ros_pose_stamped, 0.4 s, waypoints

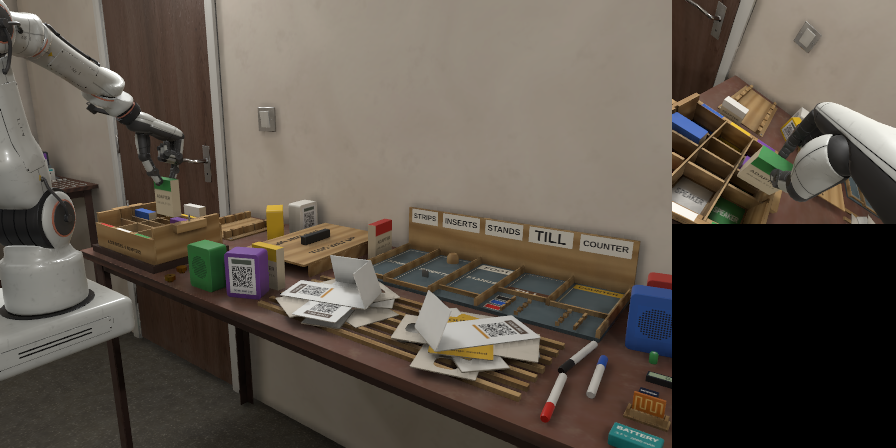R 480 210 243, 9 0 -100, 100 -1 9, 9, tips 21 47 176, 22 89 178, 9 64 89, -14 60 80, -31 59 72. Base. Camera -315 -1089 470, 74 63 -25, 64 -77 -2
pose: {position: {x: 0.4803, y: 0.2103, z: 0.2426}, orientation: {x: 0.709, y: 0.704, z: 0.032, w: 0.033}}
gripper: {position: 0.0085}
thumb: {thumb_x: 0.0215, thumb_y: 0.0467, thumb_z: 0.1761}
index: {index_x: 0.0218, index_y: 0.0892, index_z: 0.1777}
middle: {middle_x: 0.0089, middle_y: 0.0639, middle_z: 0.0891}
ring: {ring_x: -0.0141, ring_y: 0.0603, ring_z: 0.0796}
little: {little_x: -0.0309, little_y: 0.0591, little_z: 0.0723}
base: {forward: 0.0000, left: 0.0000, turn_left: 0.000}

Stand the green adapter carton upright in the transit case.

pose: {position: {x: 0.4780, y: 0.2117, z: 0.1838}, orientation: {x: 0.708, y: 0.703, z: 0.047, w: 0.048}}
gripper: {position: 0.0000}
thumb: {thumb_x: 0.0221, thumb_y: 0.0553, thumb_z: 0.1738}
index: {index_x: 0.0229, index_y: 0.0810, index_z: 0.1755}
middle: {middle_x: 0.0088, middle_y: 0.0639, middle_z: 0.0891}
ring: {ring_x: -0.0143, ring_y: 0.0607, ring_z: 0.0792}
little: {little_x: -0.0303, little_y: 0.0590, little_z: 0.0724}
base: {forward: 0.0000, left: -0.0002, turn_left: 0.000}
